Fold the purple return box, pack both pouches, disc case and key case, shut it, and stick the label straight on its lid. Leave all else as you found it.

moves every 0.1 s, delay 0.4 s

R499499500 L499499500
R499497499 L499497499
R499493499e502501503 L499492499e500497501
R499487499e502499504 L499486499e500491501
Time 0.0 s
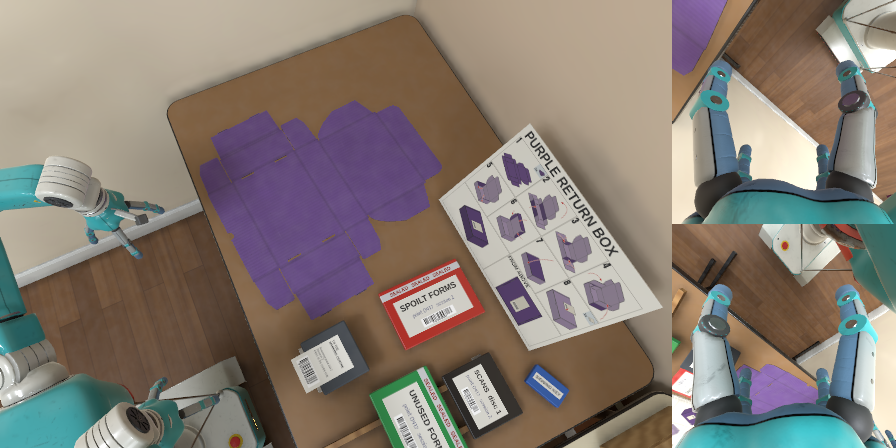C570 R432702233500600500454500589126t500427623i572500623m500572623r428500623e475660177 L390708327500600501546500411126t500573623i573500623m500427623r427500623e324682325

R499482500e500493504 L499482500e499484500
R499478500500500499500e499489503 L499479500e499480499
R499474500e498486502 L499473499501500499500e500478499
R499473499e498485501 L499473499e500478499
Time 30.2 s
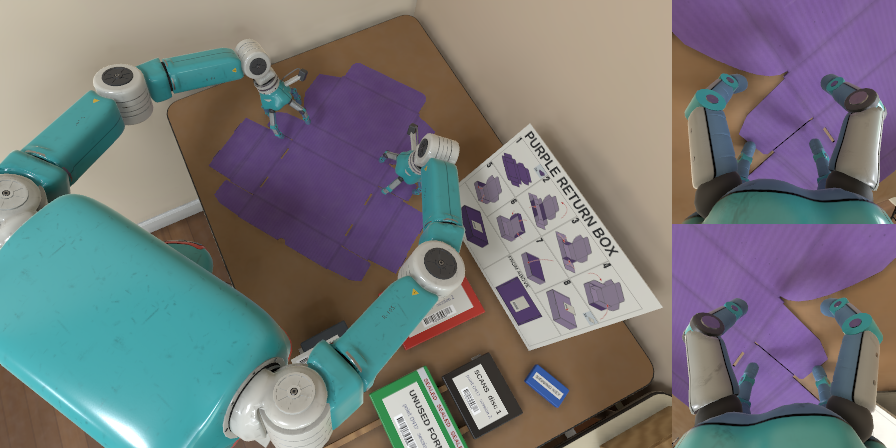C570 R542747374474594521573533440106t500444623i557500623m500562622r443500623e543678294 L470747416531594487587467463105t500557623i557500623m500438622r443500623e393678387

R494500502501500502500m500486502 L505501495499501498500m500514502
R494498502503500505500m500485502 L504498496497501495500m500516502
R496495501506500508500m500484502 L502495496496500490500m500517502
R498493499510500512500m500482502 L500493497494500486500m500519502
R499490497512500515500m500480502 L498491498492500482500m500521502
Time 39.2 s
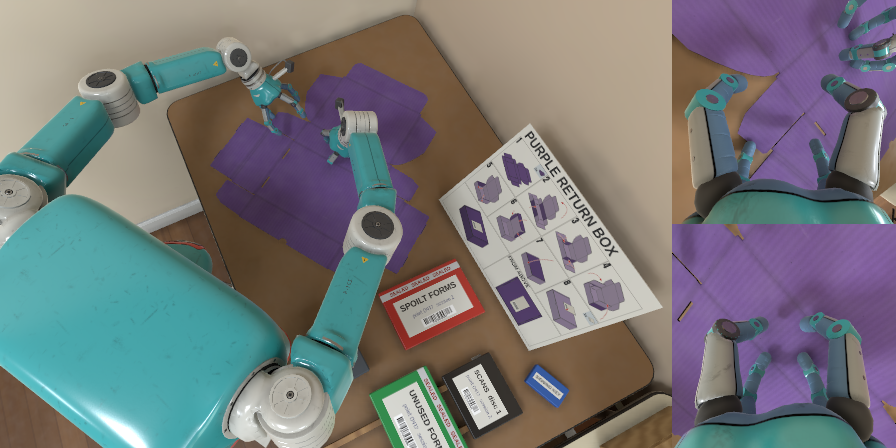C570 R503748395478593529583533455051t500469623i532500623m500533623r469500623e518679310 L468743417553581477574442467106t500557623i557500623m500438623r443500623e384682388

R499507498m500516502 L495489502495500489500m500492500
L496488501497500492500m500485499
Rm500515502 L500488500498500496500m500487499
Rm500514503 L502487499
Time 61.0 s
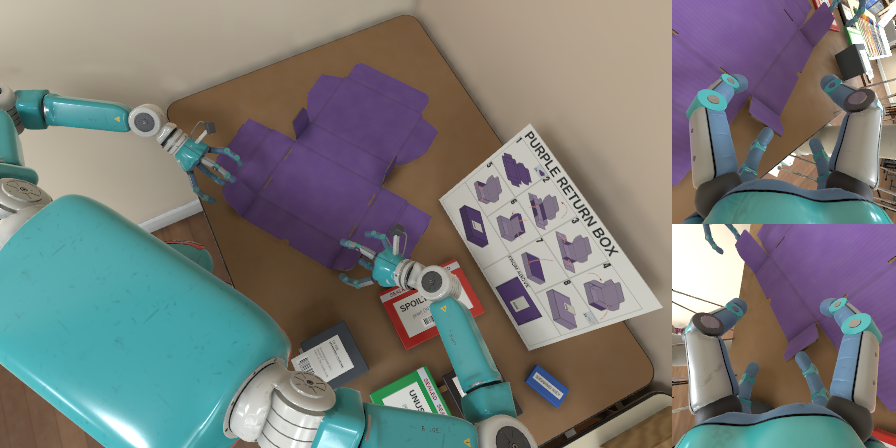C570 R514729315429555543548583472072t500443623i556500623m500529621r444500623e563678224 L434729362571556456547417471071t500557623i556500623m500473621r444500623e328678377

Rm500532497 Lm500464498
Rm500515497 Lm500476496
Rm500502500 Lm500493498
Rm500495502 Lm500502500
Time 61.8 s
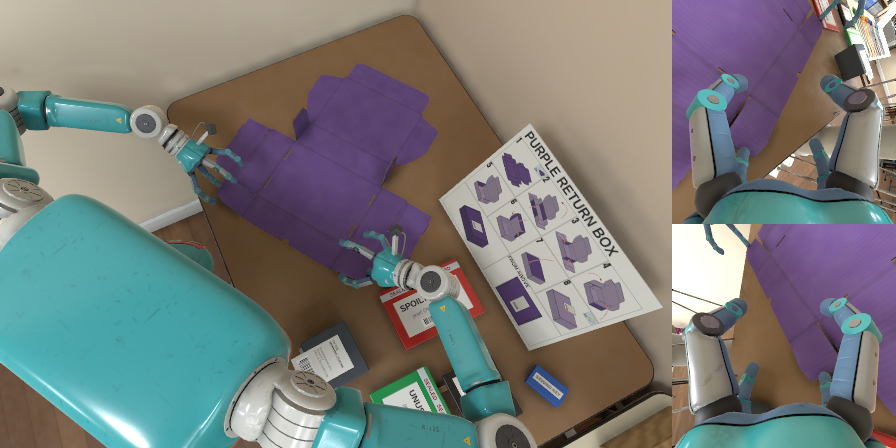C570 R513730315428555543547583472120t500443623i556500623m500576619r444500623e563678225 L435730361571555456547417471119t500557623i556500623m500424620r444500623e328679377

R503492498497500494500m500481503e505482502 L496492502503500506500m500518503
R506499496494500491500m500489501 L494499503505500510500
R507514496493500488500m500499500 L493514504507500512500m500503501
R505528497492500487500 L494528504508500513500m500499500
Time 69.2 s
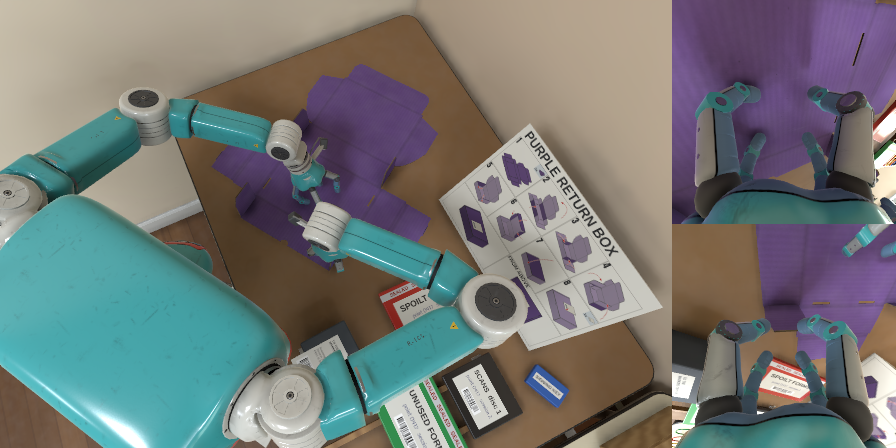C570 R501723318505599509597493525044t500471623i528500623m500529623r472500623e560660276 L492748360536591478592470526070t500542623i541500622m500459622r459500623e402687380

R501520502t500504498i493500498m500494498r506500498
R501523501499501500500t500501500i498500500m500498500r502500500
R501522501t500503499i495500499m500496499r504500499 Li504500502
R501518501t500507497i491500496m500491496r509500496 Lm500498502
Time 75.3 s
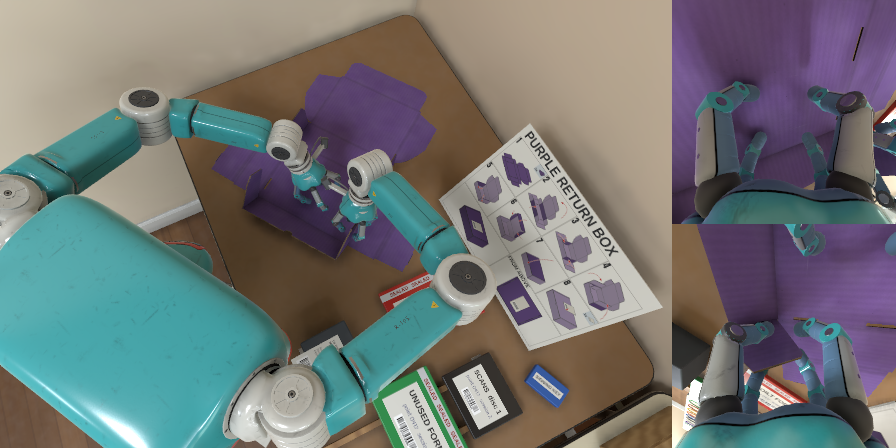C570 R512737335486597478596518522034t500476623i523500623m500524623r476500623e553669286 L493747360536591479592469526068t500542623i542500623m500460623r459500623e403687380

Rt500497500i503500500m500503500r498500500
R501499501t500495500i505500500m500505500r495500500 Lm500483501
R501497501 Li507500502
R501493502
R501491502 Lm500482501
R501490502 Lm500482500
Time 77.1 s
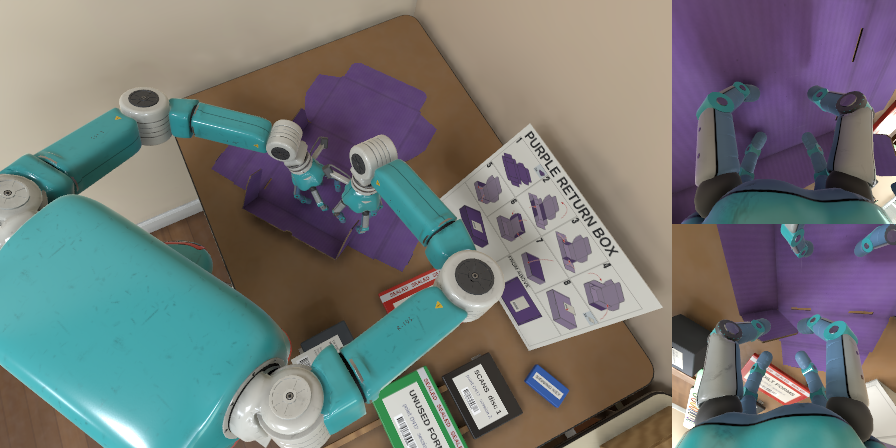C570 R513726338487597480596517523044t500471623i528500623m500529623r471500623e553662286 L493747360536591479591469527068t500542623i542500623m500460623r459500623e403687380

R527501546510500494500
R527501546510500493500
R526501544510500493500 Lm500477499
R521500536509500495500
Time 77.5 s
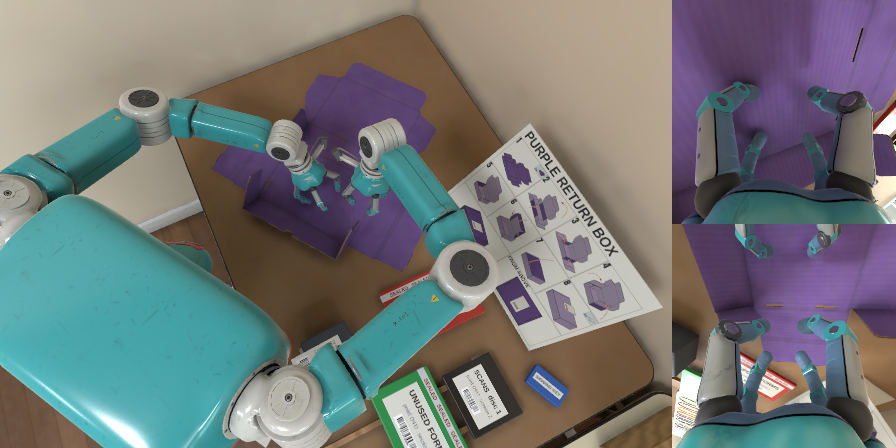C570 R520723350492599488597510524044t500471623i528500623m500529623r471500623e551660290 L493747360536591479591469527069t500542623i542500623m500460623r459500623e403687380

R515501526507500497500
R508500514504500498500 Li507500502m500477499
R503499505 Lm500477499
Lm500476499
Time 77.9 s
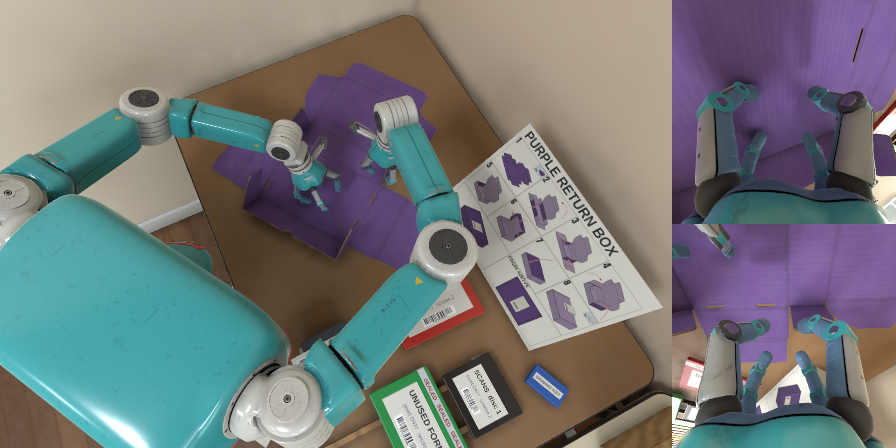C570 R531723368500600501597499524044t500471623i528500623m500529623r471500623e543661298 L493747360536591479591469527069t500542623i542500623m500460623r459500623e403687380

hold
R500500500t500503500i498500500m500497500r502500500
R501503501t500505500i495500500m500495500r504500500
R501507502t500505500m500495500 Li507500501
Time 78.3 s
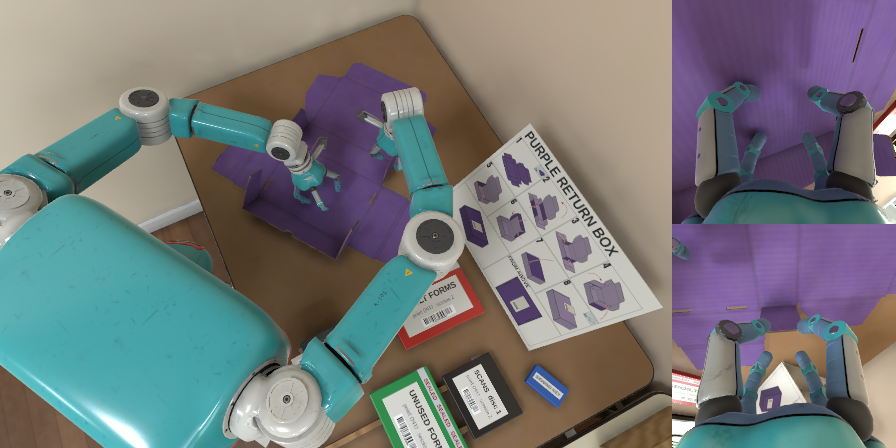C570 R537724377505599509597493524044t500471623i528500623m500529623r471500623e540661301 L493747360536591479591469527069t500542623i542500623m500459623r459500623e403687380

R501514503499499500500t500504500i495500500m500495500r504500500 Lm500476499
R502520504498498501500r504500500
R502523505t500503499i496500499m500496499r503500499
R502522505499499501500t500501500i499500500m500499500r501500500
R501518504r501500500
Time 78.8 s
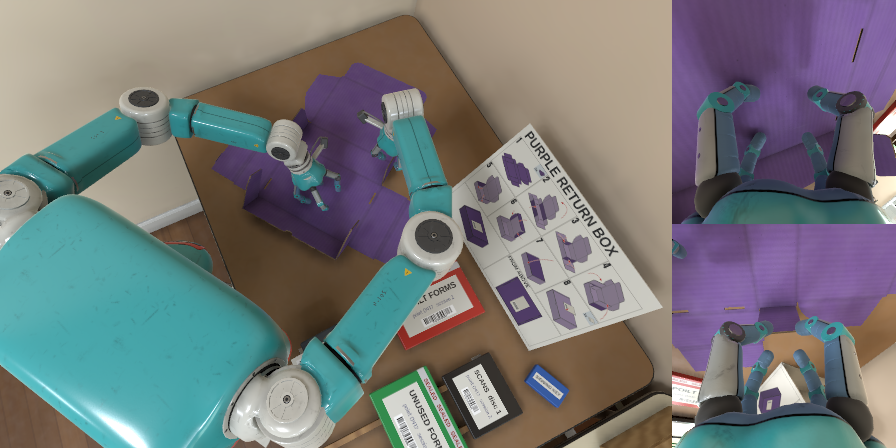C570 R537725378505599509597493524037t500475623i526500623m500526623r473500623e539662302 L493747360536591479591469527069t500542623i542500623m500459623r459500623e403687380

R501512503499499500500r501500501 Lm500475499
R501505502
R500501501
Li506500502
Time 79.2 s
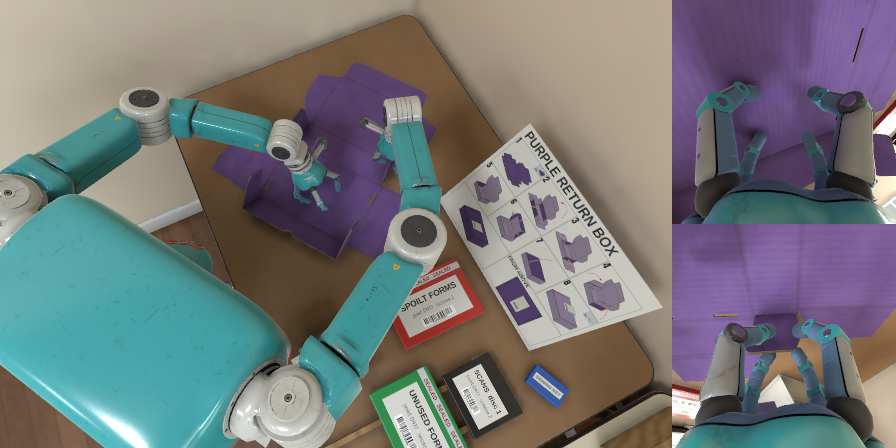C570 R538735379503600507596495526029t500479623i521500623m500521623r477500622e534667305 L493747360536591479591470527069t500542623i542500623m500459623r459500623e403687380

Rt500503500i498500500m500497500r503500500
Rt500505500i495500500m500495500r505500500
Rt500505500m500495500r505500500
Rt500505500i495500500m500495500r506500500
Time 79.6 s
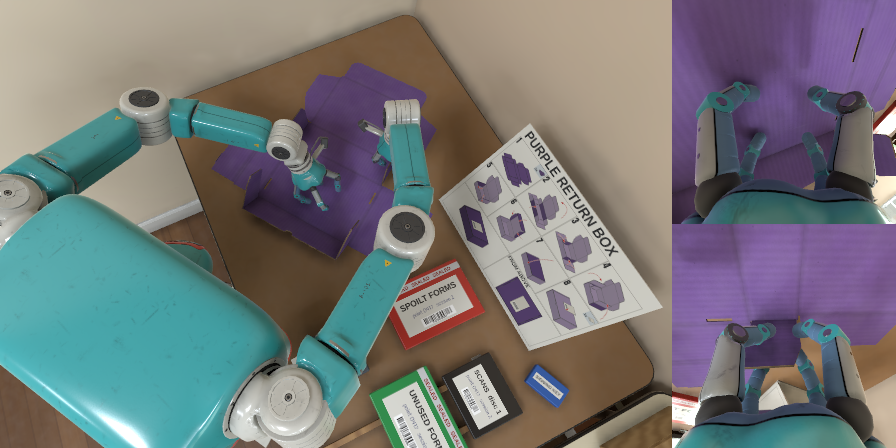C570 R538738380503600506596495527030t500478623i522500623m500522623r478500623e530669307 L493747360536591479591470527069t500542623i542500623m500459623r459500623e403687380

Rt500505500i495500500m500494500r506500500 Lm500474499
Rt500505500i495500500m500494500r506500500
Rt500505500i495500500m500494500r506500500 Li506500501
Rt500505500i495500500m500494500r506500500
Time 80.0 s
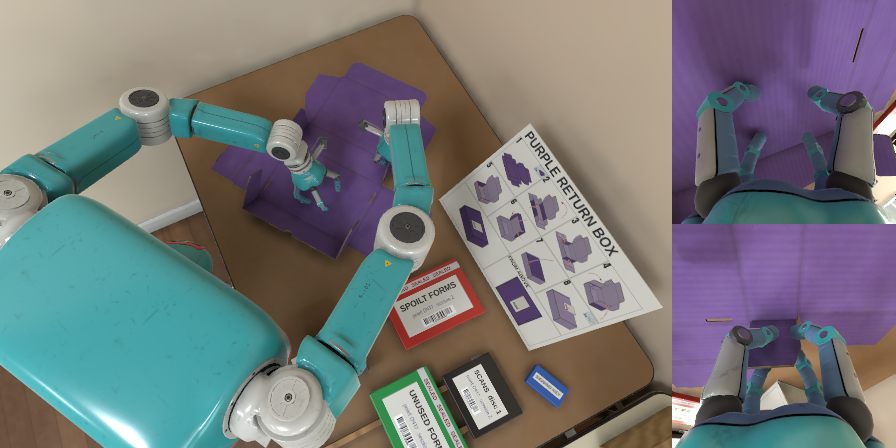C570 R538738380503600506596495527021t500483623i518500623m500517623r482500623e530669307 L493747360536591479591470527070t500542623i542500623m500459623r459500623e403687380

Rt500505500i494500500m500494500r506500500
Rt500500499i494500499m500498499r502500499
Rt500503499i497500499m500496498r504500498
Rt500507496i492500495m500489494r511500494
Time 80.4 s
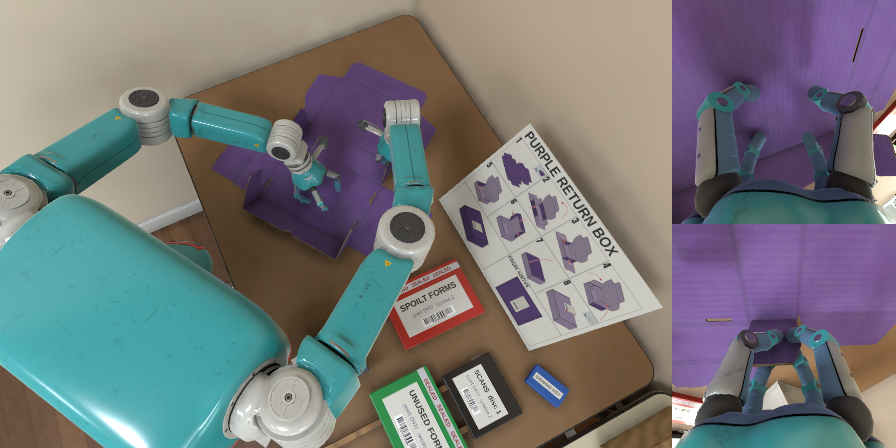C570 R538738380503600506596495527008t500489623i512500623m500511624r489500624e530669307 L493747360536591479591470527070t500542623i542500623m500459623r459500623e403687380

Rt500512494i487500492m500484491r516500491
Rt500513492i483500489m500481488r519500488 Lm500473499
R500499500t500512493i484500490m500482489r518500489
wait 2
R499497497502500499500
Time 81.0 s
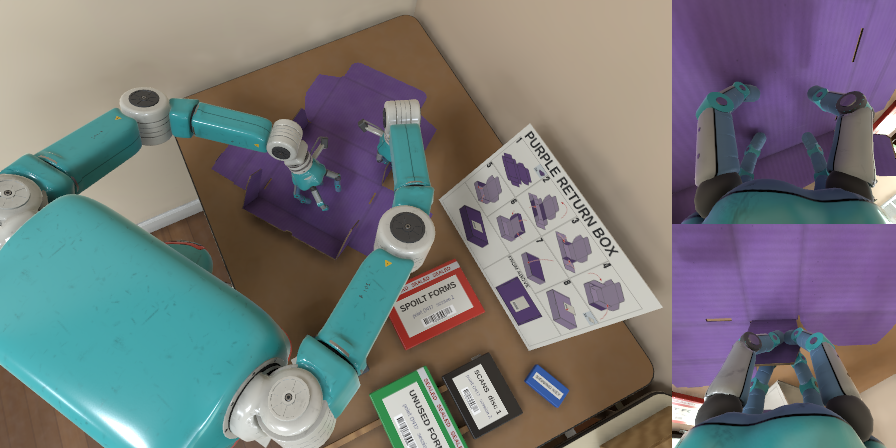C570 R538738380503600506596495527004t500491623i509500623m500509624r491500624e531669307 L493747360536591479592470527070t500542623i542500623m500459623r459500623e403687380

R496494493505500498500
R493492487508500496500
R490491482510500494500 Li506500502
R488493479511500494500 Lm500473499
R487494478511500494500
R486496477511500494500 Li507500501
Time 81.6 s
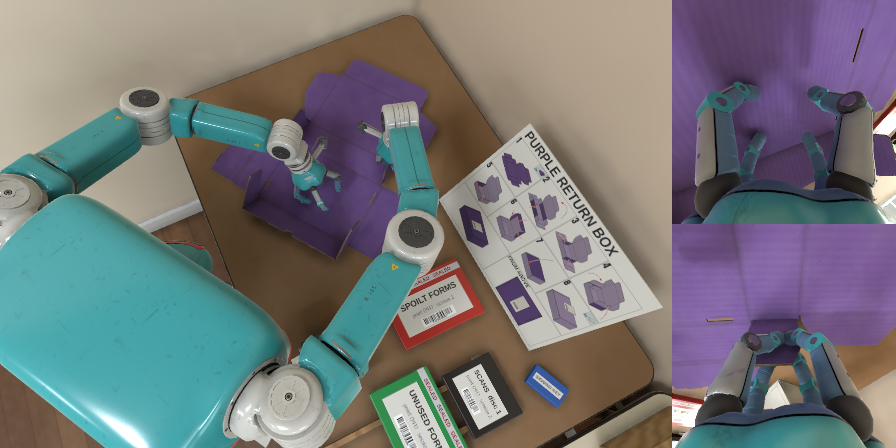C570 R537738379505599510596493527003t500492623i508500623m500508623r492500623e536669303 L493747360536591479592470527070t500542623i542500623m500459623r459500623e403687380

R485500477512500494500e516495480
R485505477511500494500 L496513502i508500501m500477499
R485509478510499495500
R486514479510499495500 Li508500500m500478499
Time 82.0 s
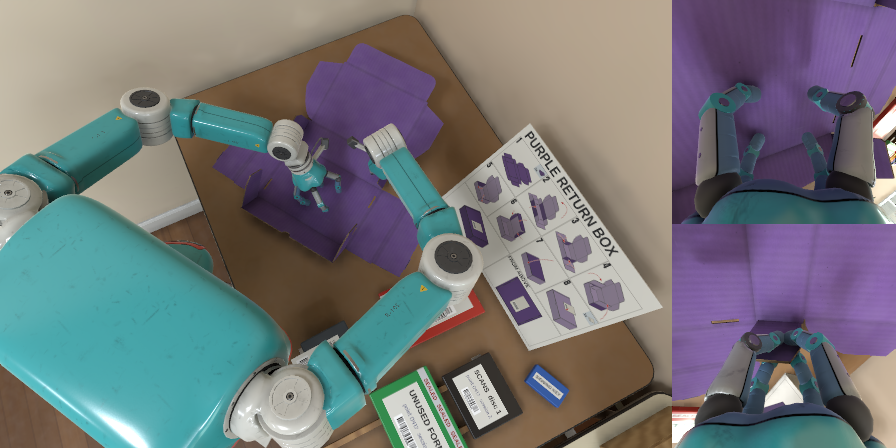C570 R533735371515595526595479524003t500492623i508500623m500508623r492500623e549665292 L493747359536591478592471527072t500542623i541500624m500456623r459500623e403687380

R487518480510499495500 Li509500500
R490517485507500496500i486500492r516500490 Lm500479499
R494515491504500498500
R497511496 Lm500480500
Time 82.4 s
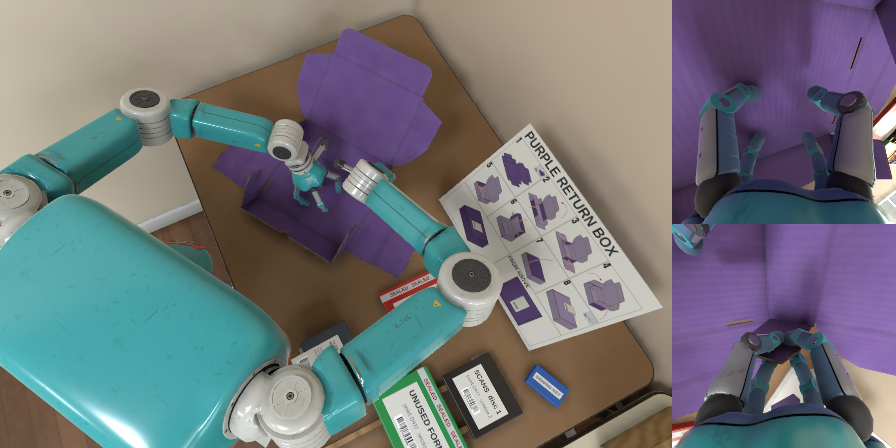C570 R528735363524587543592465518003t500492623i508500622m500508623r493500623e554665284 L493747359536591477592471527073t500542623i540500624m500456623r459500623e403687379

hold
Li508500500m500481500
hold
L496511502t500496500i499500500m500493501r504500500
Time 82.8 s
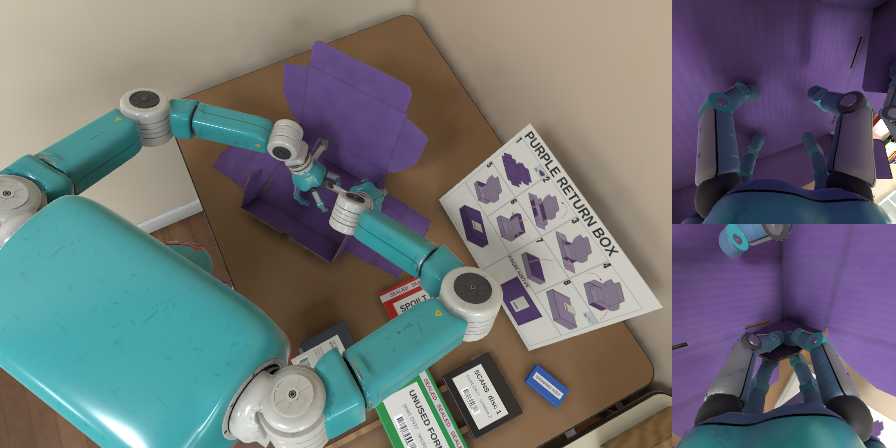C570 R525739357530578554589456513003t500492623i508500622m500508623r493500623e556671280 L493747359536591477592471527073t500542623i541500623m500456623r459500623e403687379

L494504503500500500500t500488500i489500500m500509501r512500500
L492493505500500501500t500488500i488500500m500511500r512500500
L493472505t500494500i489500500m500512500r505500500
L495453503501501500500t500497500i495500500m500506499r504500500
L491452503503507500500i497500500m500506500
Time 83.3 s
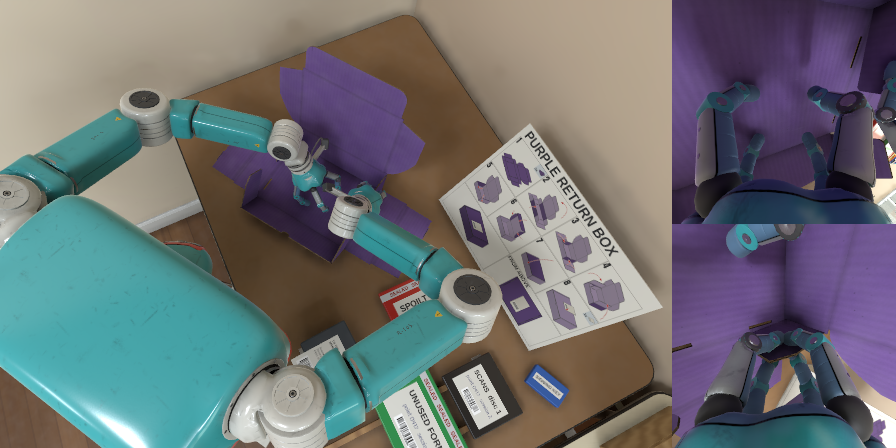C570 R524739356530578555589456513003t500492623i508500622m500508623r493500623e556671280 L493747359536591477592471527071t500541623i542500623m500456623r459500623e403687379

L487461503504513501500t500495498i494500498m500506498r507500498
L485474502504516501500t500499500i499500500m500503500r501500500
L485485501504518502500
L485493502505519502500
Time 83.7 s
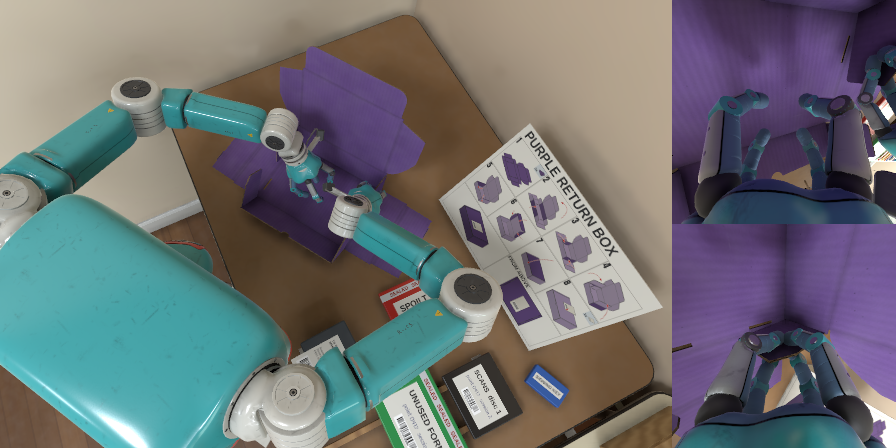C570 R524739356530578554589457513003t500492623i508500622m500508623r493500623e556671280 L490736361534591478592472526049t500530623i530500623m500468624r469500623e400681383

Rt500513492i487499493r515499491 L485496502505519501500
L484498501505518501500
L485498501505518502500
L485497501505518502500
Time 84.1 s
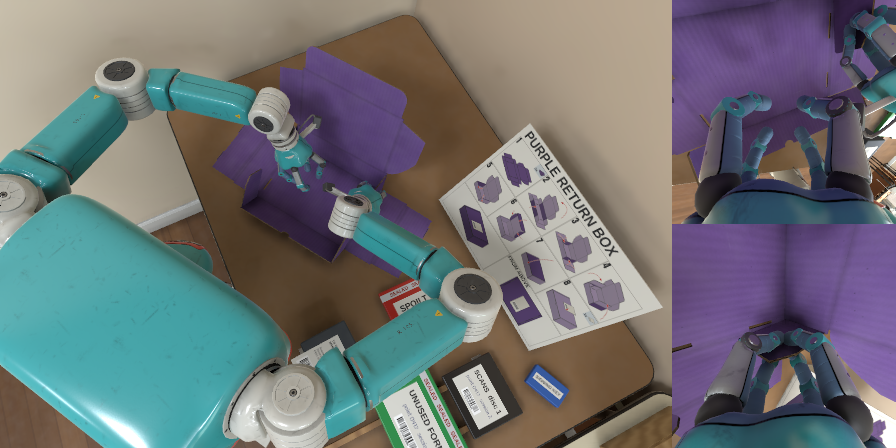C570 R524739356530578554589457513003t500492623i508500622m500508623r493500623e556671280 L484725362529593477596472506042t500527623i527500623m500472623r473500623e397673387

L485497501505518502500
L485498501505518502500
L485498502505518501500
L485498501505518501500
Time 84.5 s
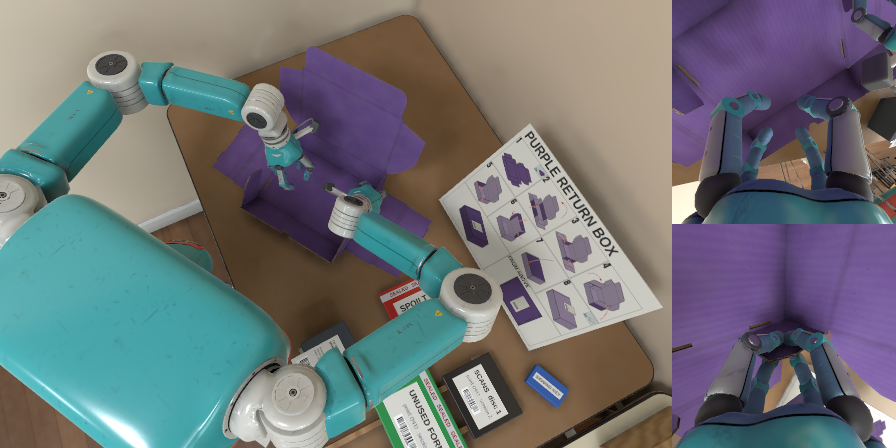C570 R524739356530578554589457513003t500492623i508500622m500508623r493500623e556671280 L477724362521595478594474477044t500528623i528500623m500472623r472500623e395670388

L485497501505518502500
L485497501505517502500
L485498501505518502500
L485498501505518501500
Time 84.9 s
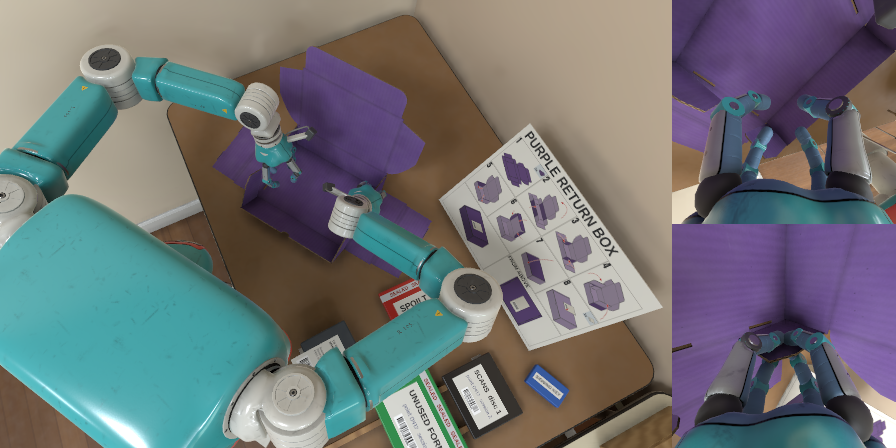C570 R524739356530578554589457513003t500492623i508500622m500508623r493500623e556671280 L470723363512598481582480447044t500528623i528500623m500472623r472500623e393667390

L485498501504518501500
L485497501505518502500
Ri487499493r515499491 L485497502505518502500
Ri487499493r515499491 L485498501505517502500
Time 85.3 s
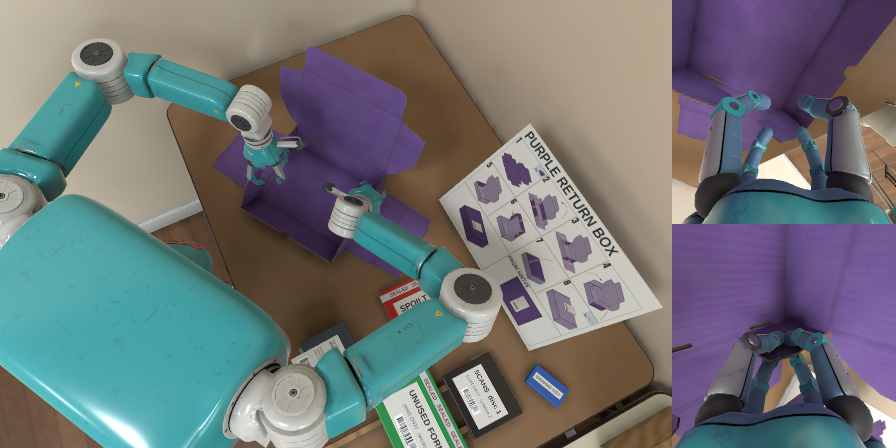C570 R524739356530578554589457513003t500492623i508500622m500508623r493500623e556671280 L463722363505599487565487425044t500528623i528500623m500472623r472500623e390665391

Ri487499493r515499491 L485498501505517501500
Ri487499493r515499491 L488498501503513501500
Ri487499493r515499491 L492498500502509501500
Ri487499493r515499491
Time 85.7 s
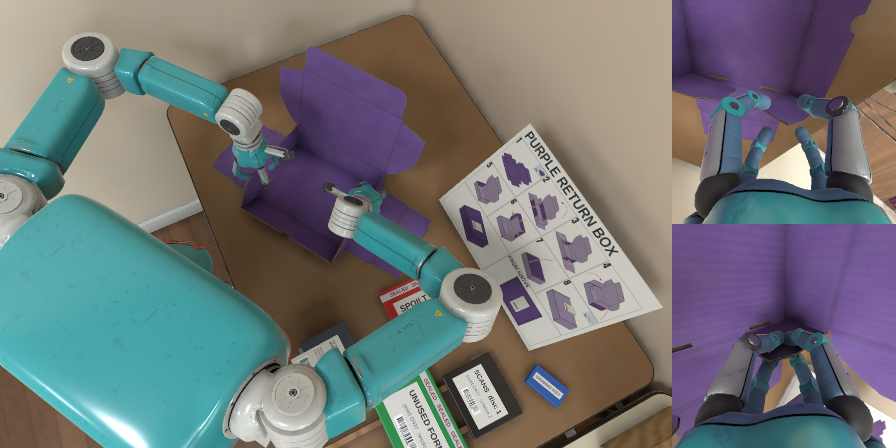C570 R524739356530578554589457513003t500492623i508500622m500508623r493500623e556671280 L456721364501600494542494409044t500528623i528500623m500472623r472500623e387662392

Ri487499493r515499491
Ri487499493r515499491 L500500501
Ri487499493r515499491 L500500501500500500500
Ri488498493r515498491 L500500500t500495500i496500500m500504500r504500500
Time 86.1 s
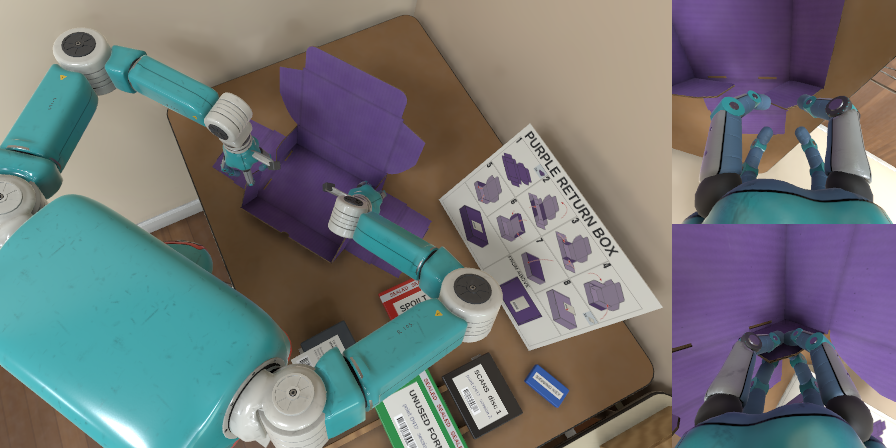C570 R524739356530578554589457513003t500492623i508500622m500508623r493500623e556671280 L451721364499600499524499403044t500528623i528500623m500472623r472500623e384660392

Ri488498493r515498491 L500503500i495500500m500505500r505500500
Rt500514492i488498493r515498491 L501507500t500494500i495500500m500505500r505500500
Ri488498494r515498492 L501513500t500498499i497500499m500503499r503500499
Ri488498494r515498492 L501519500500500499500t500494498i492500497m500509497r509500497
Ri488498493r515498491 L501521500t500498499i497500499m500503499r503500499
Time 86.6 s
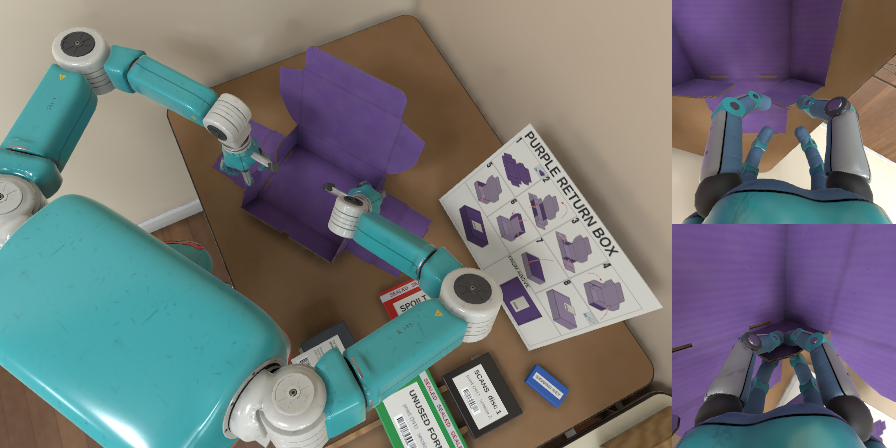C570 R524739356530578554589457513003t500492623i508500622m500508623r493500623e556671280 L450721365499600500521500402042t500527623i528500623m500472623r472500623e384660392

Ri488498493r515498491 L501521500t500495498i493500497m500507497r507500497
Rt500514491i488498493r515498491 L501516499t500502501i502500501m500497501r497500501
Ri488498493r515498491 L501510499500501499500i503500502m500497502r497500502
Ri488498493r515498491
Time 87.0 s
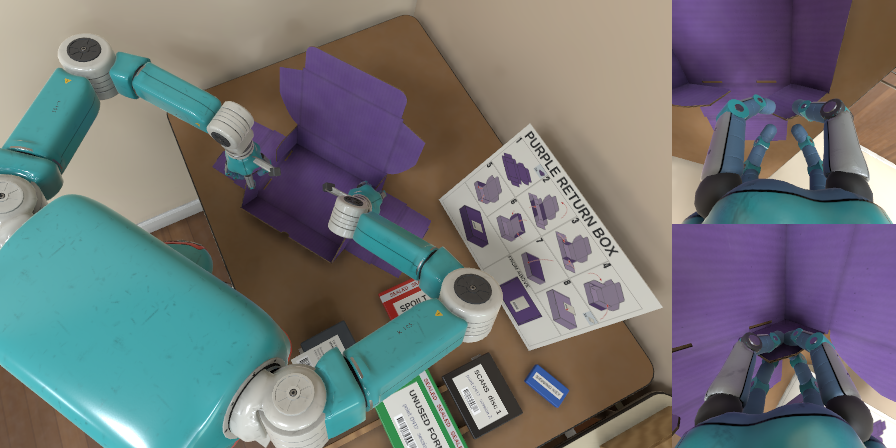C570 R524739356530578554589457513003t500492623i508500622m500508623r493500623e556671280 L451728364499600500522500402027t500520622i520500622m500480622r480500622e384664392

Ri488498493r515498491 L500500501
Ri488498494r515498491
Ri488498494r515498491 Lt500496500i495500500m500505500r505500500
Ri488498494r515498491
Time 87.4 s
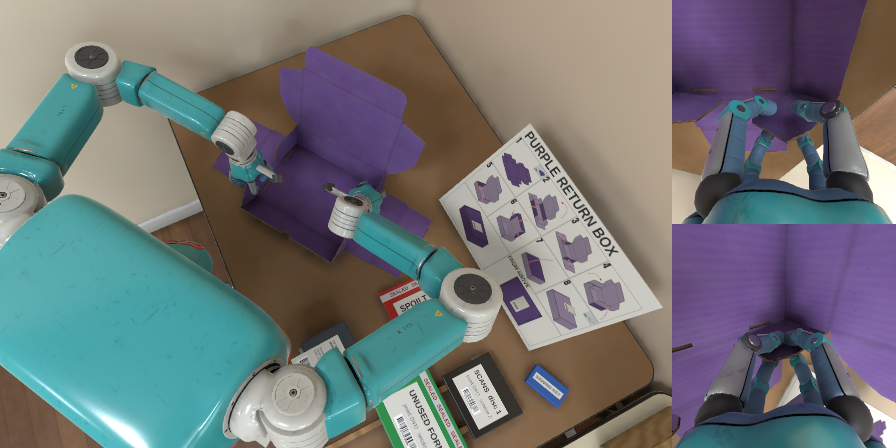C570 R524739356530578554589457513003t500492623i508500622m500508623r493500623e556671280 L451734364500600500521500402028t500521623i521500622m500479623r479500623e385668391

Ri488498493r515498491 Lt500495500i495500500m500505500r505500500
Ri488498493r515498491 Lt500496500i495500500m500505500r505500500
Ri488498494r515498491 Lt500496500i495500500m500505500r505500500
Ri488498494r515498491 Lt500496500i495500500m500506500r506500500
Ri488498494r515498491 Lt500496500i494500500m500506500r506500500
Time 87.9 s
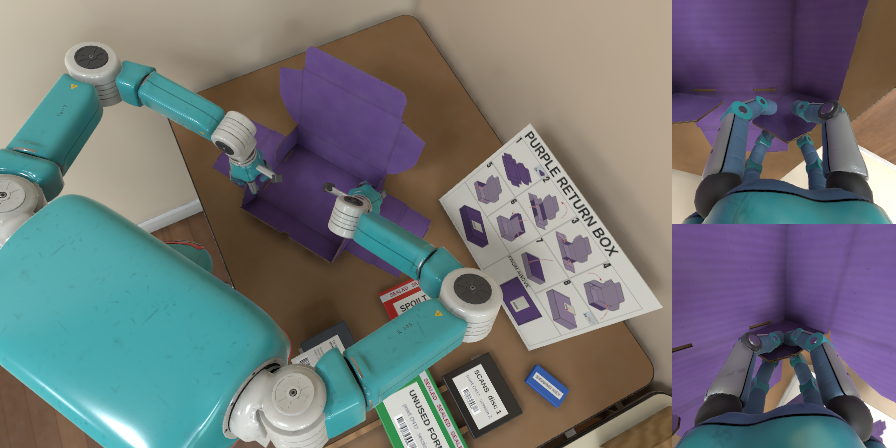C570 R524739356530578554589457513003t500492623i508500622m500508623r493500623e556671280 L451734364500600500521500402024t500518623i519500623m500481623r481500623e384668391

Ri488498494r515498491 Lt500496501i494500500m500506500r506500500
Ri488498494r515498491 Lt500495500i494500499m500506499r506500499
Ri488498493r515498491 Lt500495500i499500499m500502499r502500499
Ri488498493r515498491 Lt500496497i493500496m500508496r507500496
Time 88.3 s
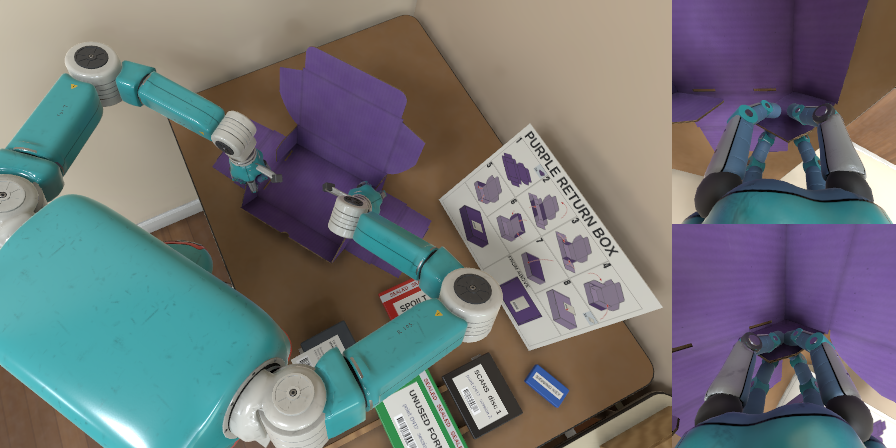C570 R524739356530578554589457513003t500492623i508500622m500508623r493500623e556671280 L451734364500600500521500402013t500513623i513500623m500487624r487500624e384668391

Ri488498493r515498491 Lt500492495i486500492m500514492r514500492
Ri488498494r515498491 Lt500489492i482500489m500519488r518500488
Ri488498494r515498491 Li483500490r517500489
Ri488498494r515498491 Lt500490494m500517489
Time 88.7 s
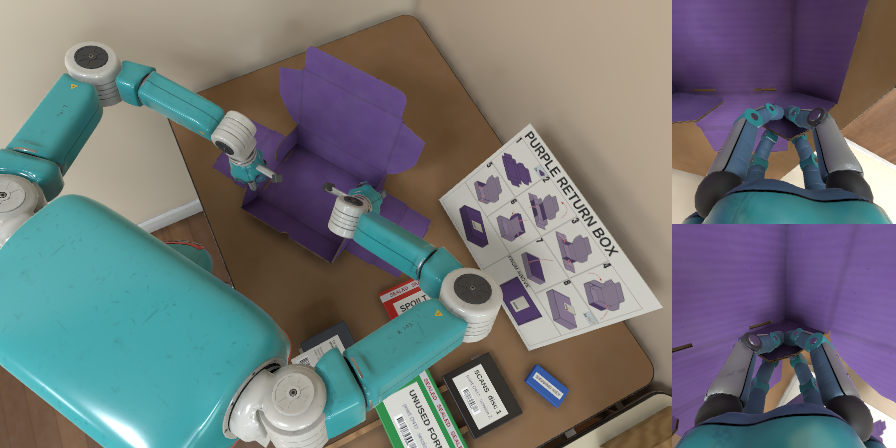C570 R524739356530578554589457513003t500492623i508500623m500508623r493500623e556671280 L451734364500600500521500402006t500510624i510500624m500490624r491500624e384668391

Ri488498494r515498491 Lm500516490
Ri488498493r515498491
Ri488498493r515498491
Ri488498494r515498492
Ri489498494r515498491
Ri489498494r515498491
Ri488498494r515498491 L501499501
Ri488498494r514498491
Ri488498494r514498491
Ri488498494r514498492
Ri488498494r514498492
Ri488498494r514498492
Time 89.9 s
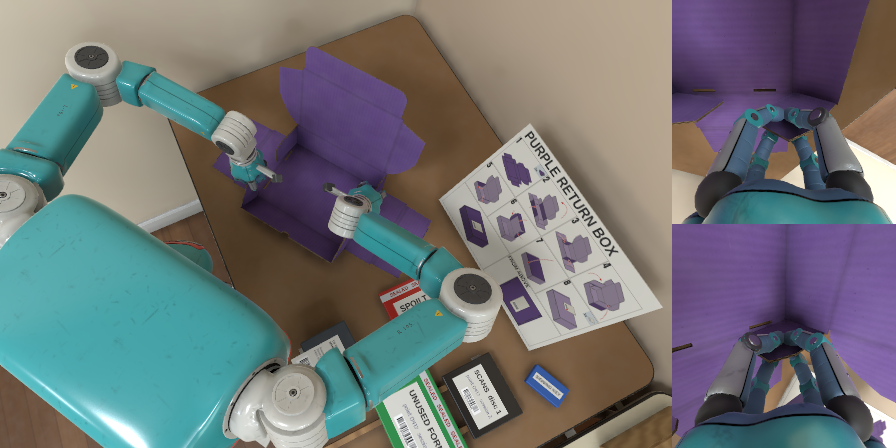C570 R524739356530578554589457513003t500492623i508500623m500508623r493500623e556671280 L451734364500600500521500402003t500508622i508500623m500492623r492500623e385668391

Ri488498494r514498492 L502500503499500501500
Ri488498494r514498492 L504502506498499502500
Ri488498494r514498492 L507504510496499503500
Ri488498494r514498492 L509506514494500504500
Ri488498493r514498492 L510510516492500504500
Ri488498493r514498492 L510512516492500504500
Ri488498493r514498492 L509514515493500504500m500517490r515500491
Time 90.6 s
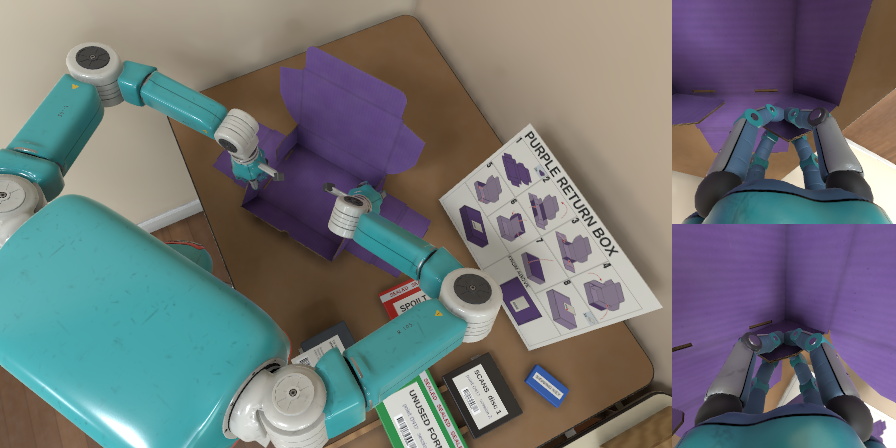C570 R524739356530578554589457513003t500492623i508500623m500508623r493500623e556671280 L452735366499600499521499402003t500508622i508500623m500492623r492500623e385668391

Ri489498494r514498492 L508516513494500504500
Ri489498494r514498492 L506513509495500503500
Ri489498494r514498492 L504509506497500502500
Rt500515491i488498494r514498492 L502506503
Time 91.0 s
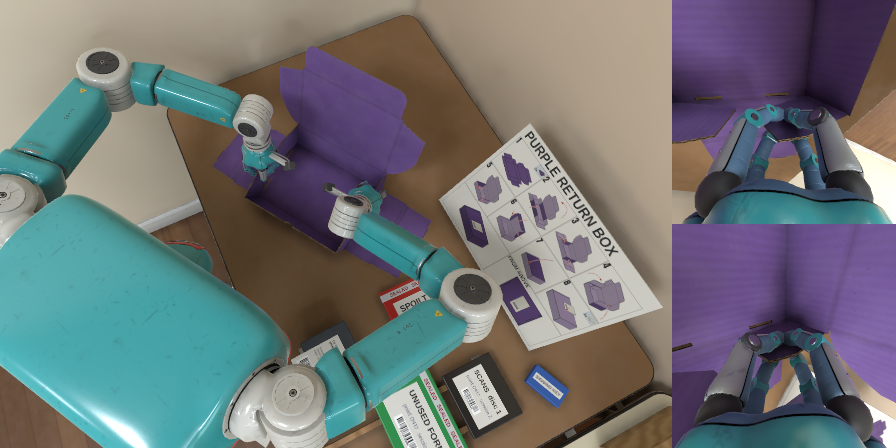C570 R524739356530578554589457513003t500492623i508500623m500508623r493500623e556671280 L456738372492599488521489403002t500508622i508500623m500492623r492500622e390671390

Ri488498494r514498492
Ri488498494r514498492
Ri488498493r514498492
R500506501499499500500t500518488i484498490m500477485r519498488
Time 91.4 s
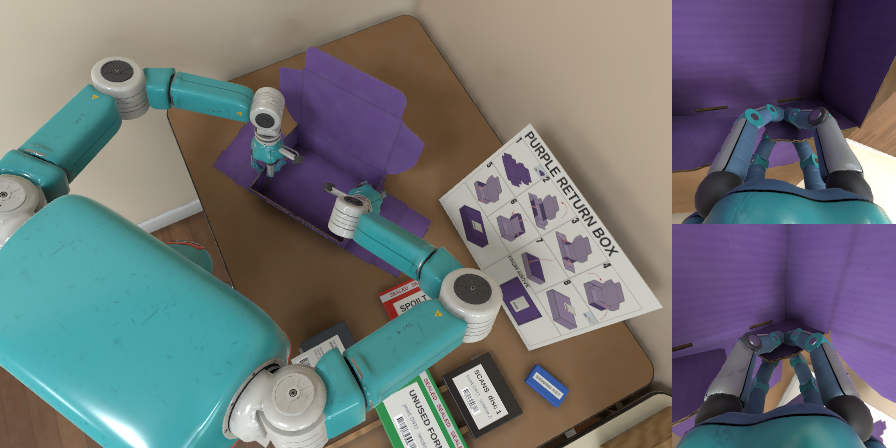C570 R524739356530578554589457513003t500492623i508500623m500508623r493500623e556671280 L458743375487597480522483404002t500508622i508500623m500493623r492500622e395674387

R500506500501500499500t500527478i471498476m500465470r532498474
R500506499504500497500t500533468i462499461m500459454r539499458
R498506498507500495500t500533468i463499461m500458453r540499457
R496505497509501494500t500532468i463499461r540499456e494491514
R488506498510500496500i463499461r540499457e483461539
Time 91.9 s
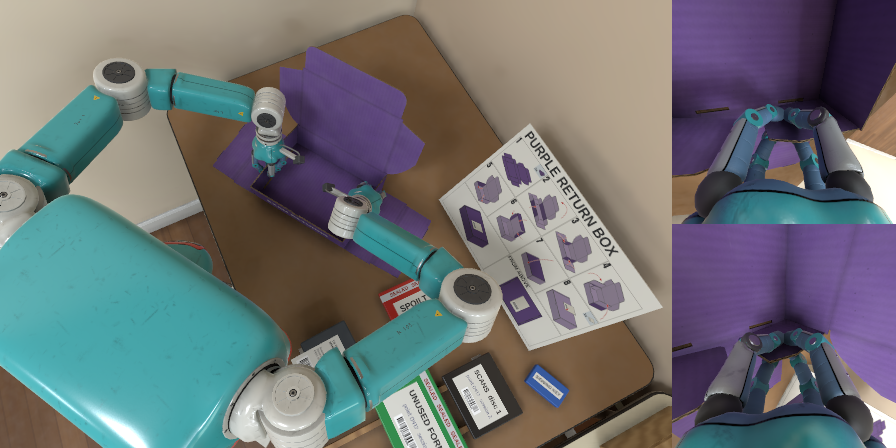C570 R524739356531578555589456512002t500492623i507500622m500508623r493500623e556671280 L458744375487597480522483404002t500508622i508500623m500493623r492500622e395674387

R485506499508499498500e467444555
R498501498506500497500e454436556
R504499496505501497500e447449549
R503498497505501497500e443465540
